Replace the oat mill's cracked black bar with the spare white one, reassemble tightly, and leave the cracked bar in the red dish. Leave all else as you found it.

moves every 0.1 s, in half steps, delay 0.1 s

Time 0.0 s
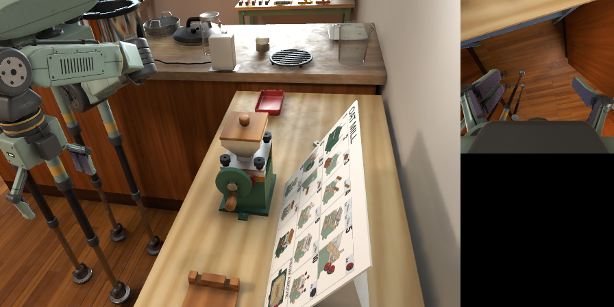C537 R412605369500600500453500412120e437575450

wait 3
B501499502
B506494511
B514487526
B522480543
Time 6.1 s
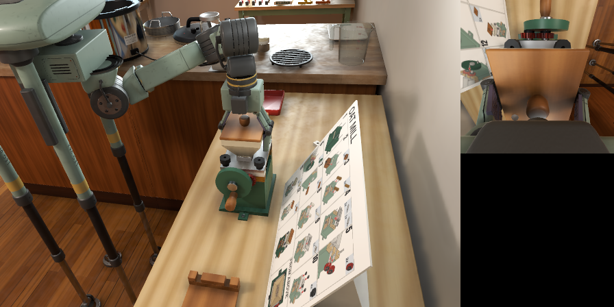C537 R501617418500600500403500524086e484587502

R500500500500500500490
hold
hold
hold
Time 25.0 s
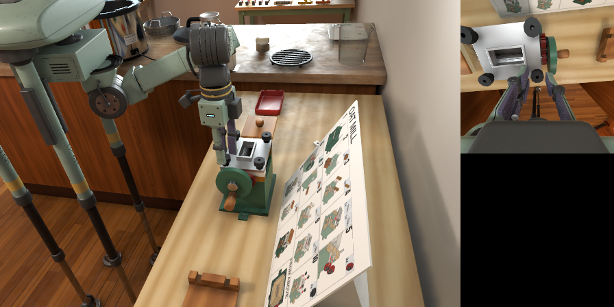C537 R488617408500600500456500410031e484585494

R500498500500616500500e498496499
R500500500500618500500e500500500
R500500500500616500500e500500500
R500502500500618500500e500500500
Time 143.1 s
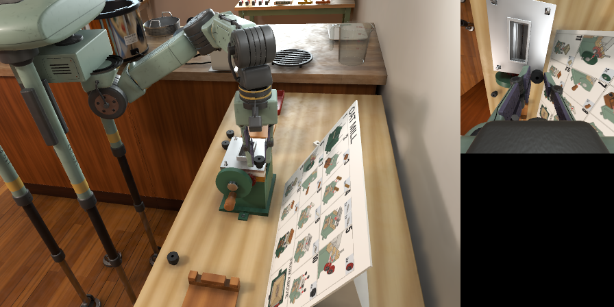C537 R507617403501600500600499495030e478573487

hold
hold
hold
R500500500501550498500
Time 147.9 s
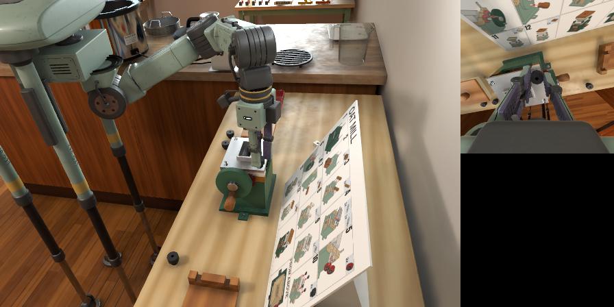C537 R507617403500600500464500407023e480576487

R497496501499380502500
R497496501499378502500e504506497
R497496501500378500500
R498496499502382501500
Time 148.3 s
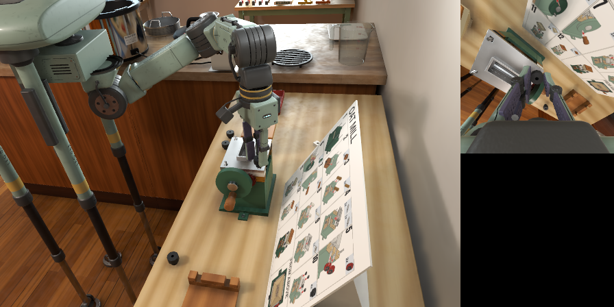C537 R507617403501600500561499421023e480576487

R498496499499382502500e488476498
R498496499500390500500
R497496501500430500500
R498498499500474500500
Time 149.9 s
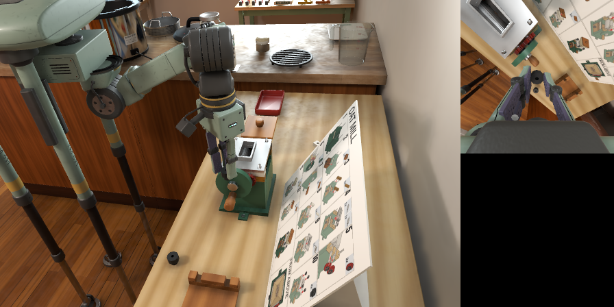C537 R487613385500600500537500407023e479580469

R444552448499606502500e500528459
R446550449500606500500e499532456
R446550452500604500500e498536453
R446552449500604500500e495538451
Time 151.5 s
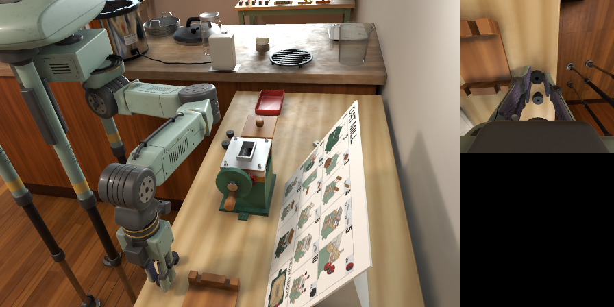C537 R452652353500600500405500532023e474604440

hold
hold
hold
hold
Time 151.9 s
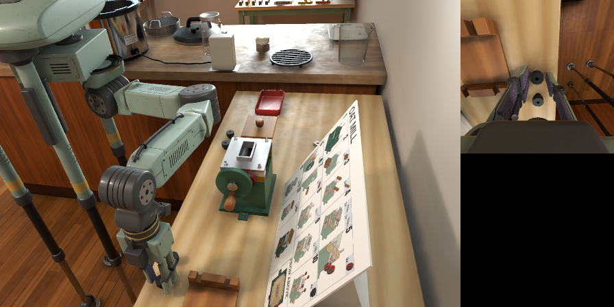C537 R452653353500600500405500532038e474604440

hold
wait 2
R500478500
R504456505500500500516
R520436527
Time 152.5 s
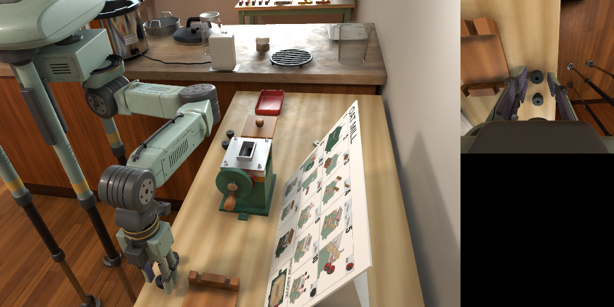C537 R452651353500600500405500532038e473603440

R539426553500498500500e521462548
R554426571e529460568
R559426578500496500500e525442580
R560428581e519442581
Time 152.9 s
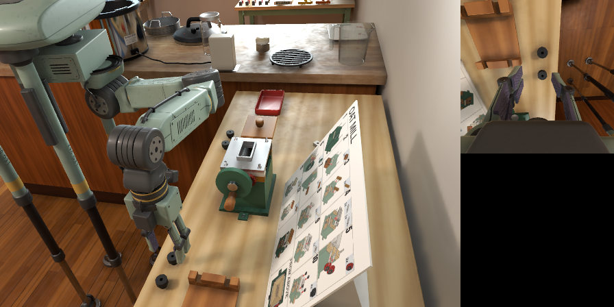C537 R461634365500600499405500531054e479592454

R562430582502498501500e516456579
R562430582502498501500e514470574
R564434583502496501500e511472572
R563452585e510482574
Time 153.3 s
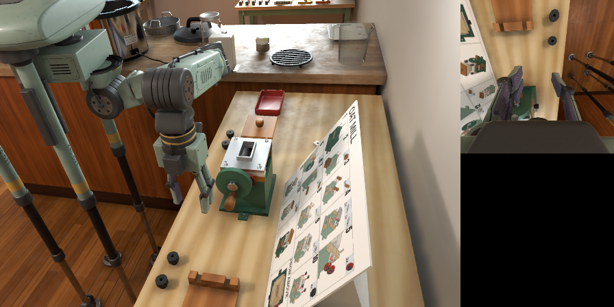C537 R474619383500600499404500529054e482585471

R570466593503496499500e510492581
R571484594e510504581
R573494595500496500500e507506586
R565500589e496488587
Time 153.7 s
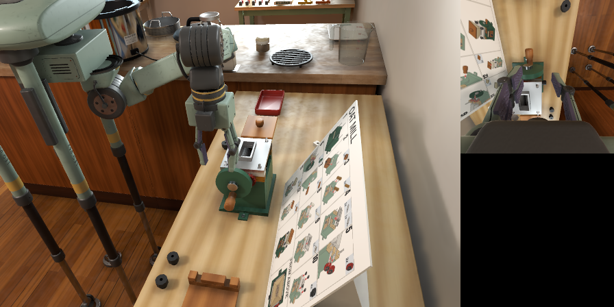C537 R489613403500600500404500526054e484584489

R556500577e491482570
R541500554e493492546
R527504533502498501500
R513504514
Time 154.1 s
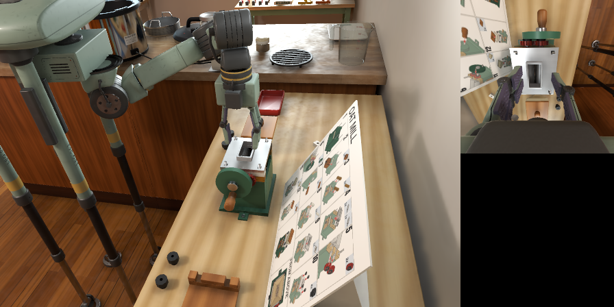C537 R499613417500600499403500525054e483582500

hold
R500500500501500498500
hold
hold
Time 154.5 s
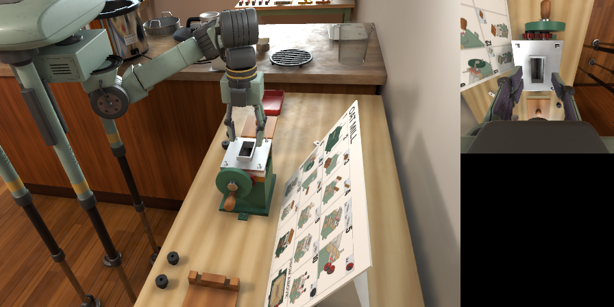C537 R501613418500600500403500525054e483583501

hold
hold
R498514499
R498526499
R500530500
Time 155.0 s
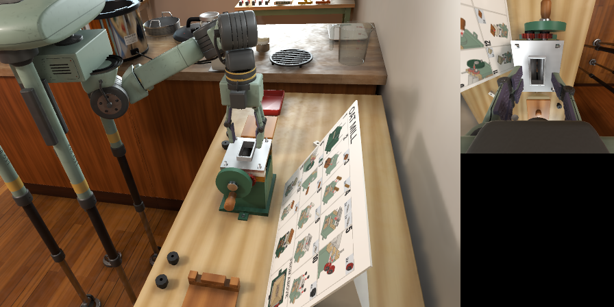C537 R501616418500600500403500525054e483584502

R500526500
R500520500
R500516500
R500510500
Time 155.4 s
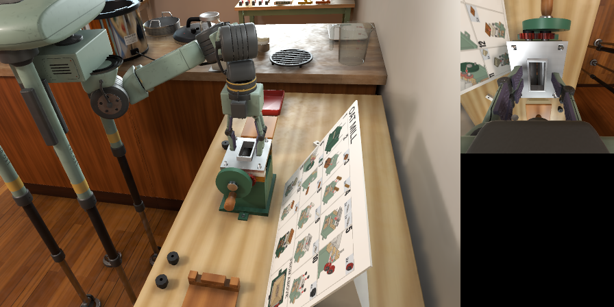C537 R501621418500600500403500525054e484587503

R500504500
hold
R500500500500500500469
hold
hold
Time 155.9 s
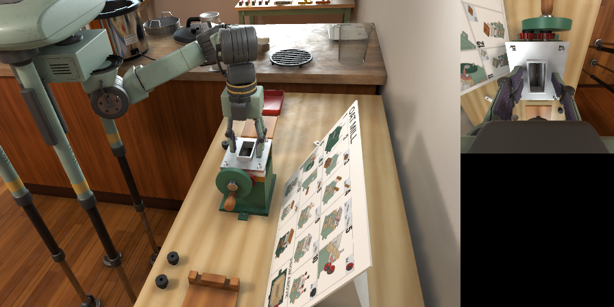C537 R501621418500600500403500525053e484587503

hold
hold
hold
hold
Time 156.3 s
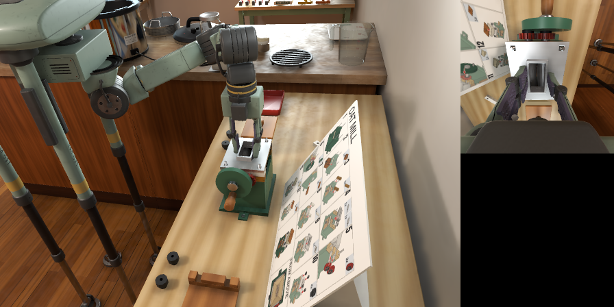C537 R501621418500600500403500525035e484587503

hold
hold
hold
R500490500
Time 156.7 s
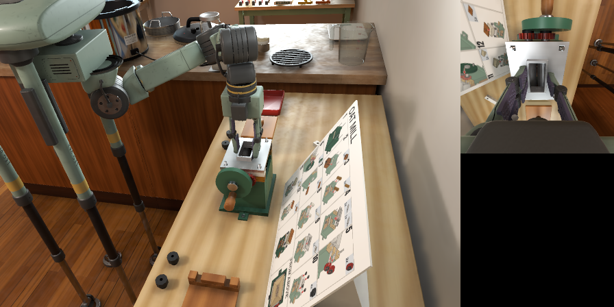C537 R501621418500600500403500525035e484587503

R500478500
R500470500e494480494
R501468503e493482501
R510460515e493482505
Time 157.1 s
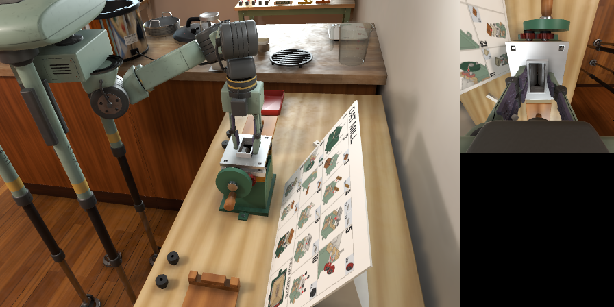C537 R501618418500600500403500525035e483585502

R526456532e491484516
R548470563e490494538
R565490589e490508559
R575498601e485502565
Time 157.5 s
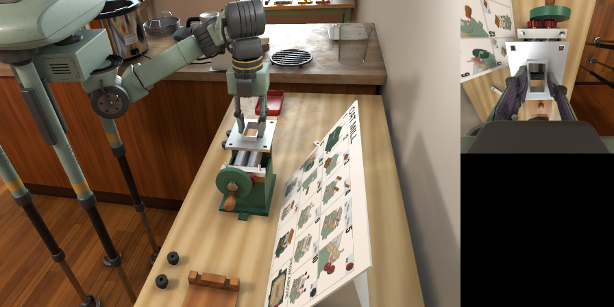C537 R508610428500600500403500525035e481583509

R575500603e477488563
R573506600e479494555
R575514601e486508547
R573528595e492522539
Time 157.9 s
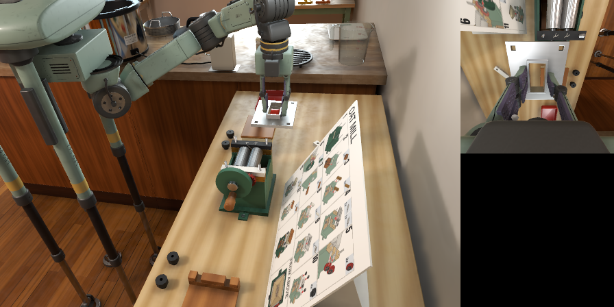C537 R525611450500600500403500525035e478583521

R571538594e493526537
R570542593e493524533
R570546593e496528528
R567556590e499532522
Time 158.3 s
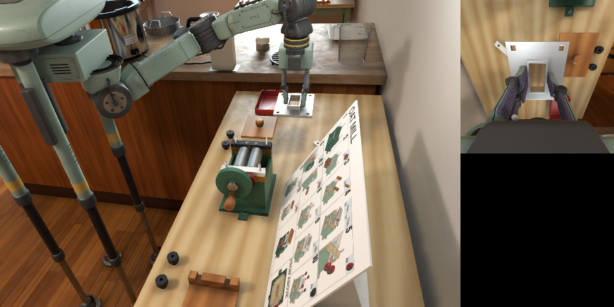C537 R540619471500600500403500525035e477589528

R563570585e504538518
R559580578e502544517
R554582568e506540510
R548580563e505540507
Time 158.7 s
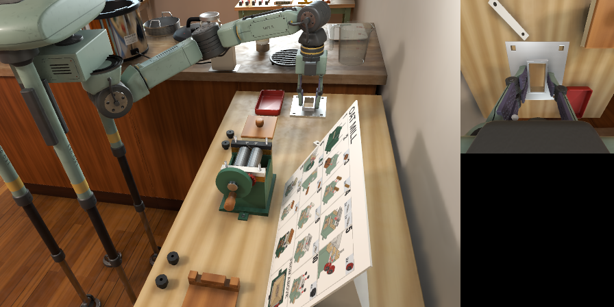C537 R552633487500600500403500525035e477595531

R540568552e506532501
R526554532
R510538510
R503526499
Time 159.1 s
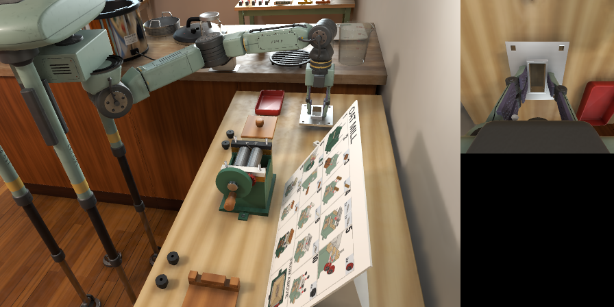C537 R561649499500600500403500525035e479604532

R501520498
R501512498
R498506499500500500515
R498500499
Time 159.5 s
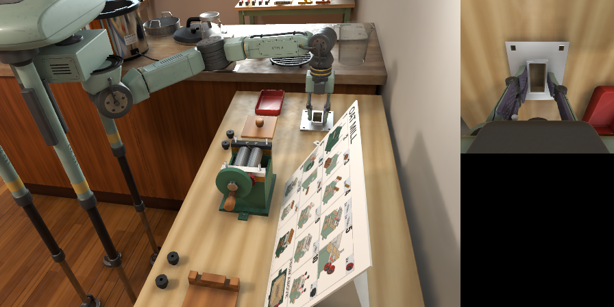C537 R561653499500600500403500525035e479606532

hold
hold
hold
hold
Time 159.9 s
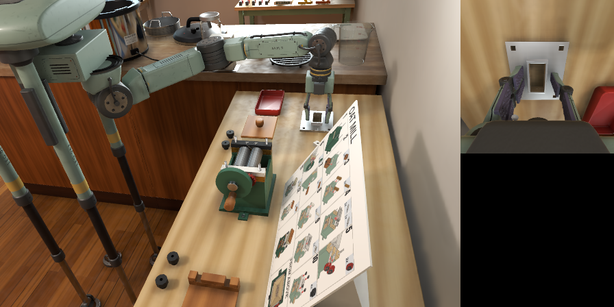C537 R561653499500600500403500525050e479606533

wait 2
R500478500
R497452496500500500540
R480428475500500500540e495464497
R460414453500500500540e491454500
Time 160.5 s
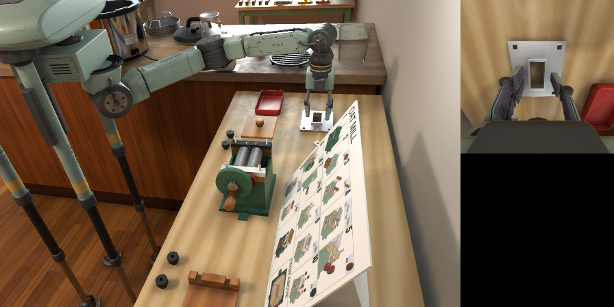C537 R560646498500600500403500524051e478601532

R449408440500500500540e489452499
R442412431499500502540e489456496
R433430419499500502540e487446495
R426450411499500502540e485448494
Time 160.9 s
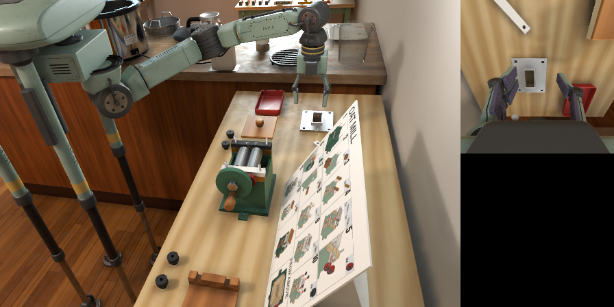C537 R549628484501600500403501525082e476591531

R420462408499500502534e491460491
R421468406e497474485
R422470405e502476476
R421472404e505476471
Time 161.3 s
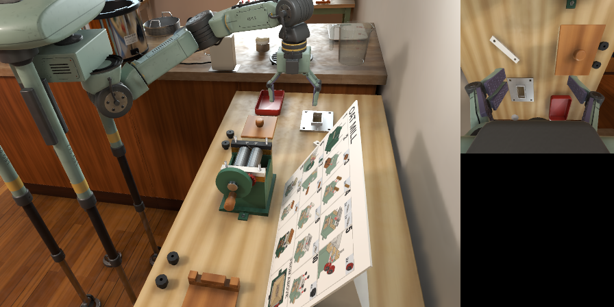C537 R532619464501600500403501525117e474583528

R421472404e506476464
R421474406e512484458
R419484403e517494452
R421500406e517496452
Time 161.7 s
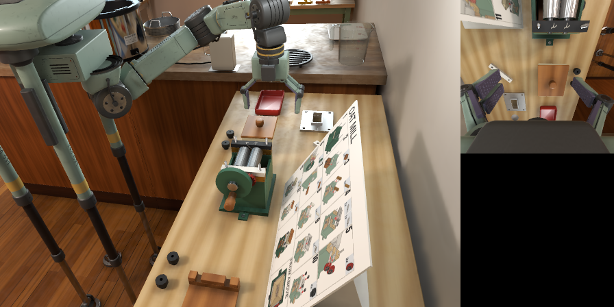C537 R515613444501600500403501525120e476579520

R442532431e516508468
R467560461e514522487
R488562484e511526501
R496548495
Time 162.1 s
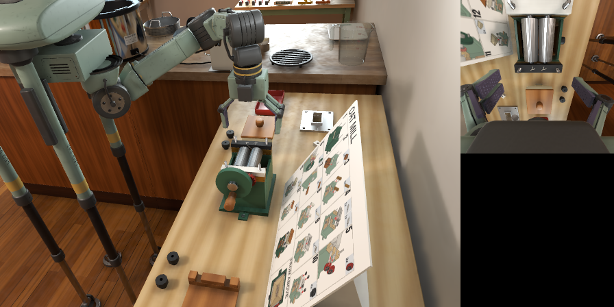C537 R504620432500600500403500525120e479581515

R500534500
R500528500500500500471
R502516501
hold
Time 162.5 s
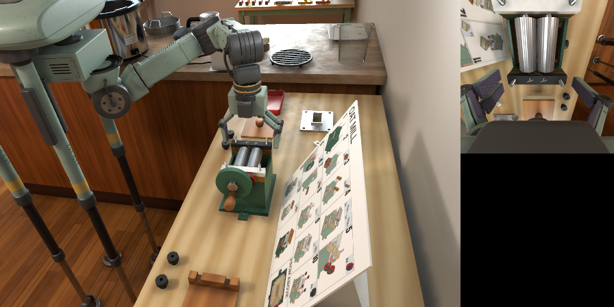C537 R504628431500600500403500524120e480585516

hold
R500500500
hold
hold
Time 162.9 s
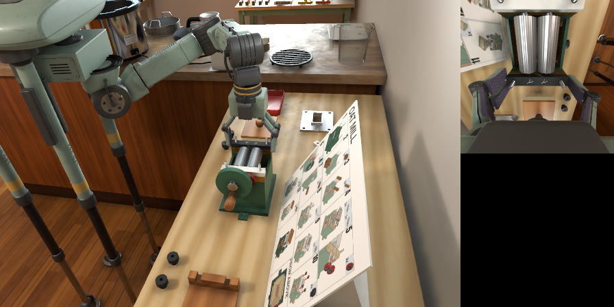C537 R504629431500600500403500525103e480585517

hold
hold
hold
R500490500
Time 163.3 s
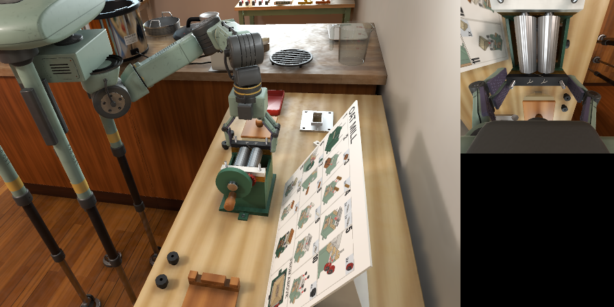C537 R504629431500600500403500525103e480585516

R500478500
R500470500
R500468500
R500468500e494480494
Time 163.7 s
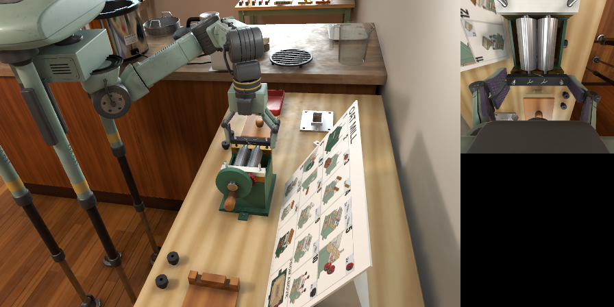C537 R504624431500600500403500525103e480583516

R500468504500498500500
R507466529500488500500
R514466558500476500500
R520478589500464500500e466488566
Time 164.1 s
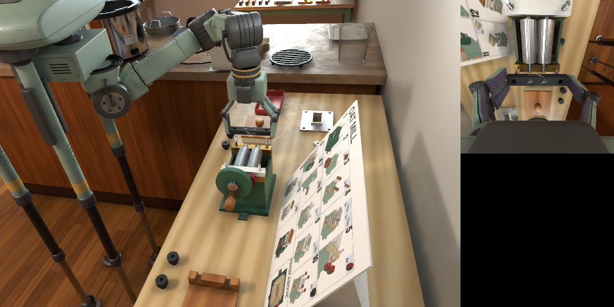C537 R505617435500600500402500519103e477580519

R522496610500454500500e457492582
R525512616500450500500e454502587
R525522616501450503500e455510582
R524528614501452503500e455512573
